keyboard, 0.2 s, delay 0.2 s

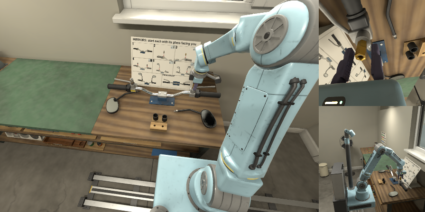R 189 495 477, -1 100 0, -17 0 -99, 35. Base. Camera 648, 0 81 58, 100 0 0

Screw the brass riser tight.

> d2 w7 q20
